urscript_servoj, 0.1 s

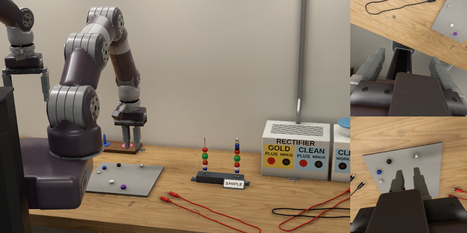R joints 11 49 14 83 -1 34 0, 510 -276 94, 0 -1 -100, -18 -98 1, 22. L joints -34 5 19 103 0 54 34, 350 -4 316, 0 0 -100, 0 -100 0, 94. Torso joints 817. Base. Camera -1230 -461 823, 94 2 -34, 1 -100 -3
servoj([0.1868, 0.8586, 0.2482, 1.4477, -0.0118, 0.5855, 0.0080]) # right
rq_move(194) # right
servoj([-0.5864, 0.0800, 0.3235, 1.7934, -0.0019, 0.9454, 0.5874]) # left
rq_move(0) # left
set_torso([0.817])
set_base([0.000, 0.000, 0.0000])

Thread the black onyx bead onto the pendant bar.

servoj([0.1073, 0.9273, 0.2523, 1.3922, 0.0042, 0.5597, -0.0131]) # right
set_base([0.000, 0.000, 0.0001])
